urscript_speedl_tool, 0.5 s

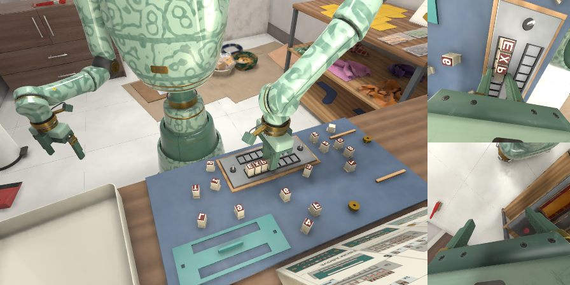R -535 583 594, 0 100 0, 98 0 -22, 110. L 132 535 482, 0 100 0, -34 0 94, 29. Base. Camera 585, -4 69 73, 100 5 0

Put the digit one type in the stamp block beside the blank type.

speedl(in_tool([0.000, 0.000, 0.000, 0.00, 0.00, 0.00]), a=5) # right
rq_move(0) # right
speedl(in_tool([0.024, 0.001, -0.060, 0.00, 0.00, -0.14]), a=5) # left
rq_move(188) # left
set_base([0.000, 0.000, 0.000])
